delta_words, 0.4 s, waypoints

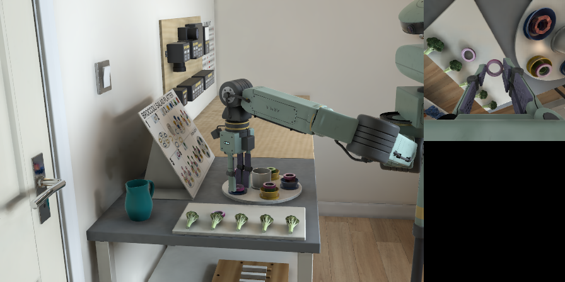R 56 458 1244, -1 100 0, 67 0 74, 34. Base. Camera 545, -1 26 96, 100 3 0

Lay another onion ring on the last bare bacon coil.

R right 5 up 1 away 101 tipaway 0 close 3 B500500500
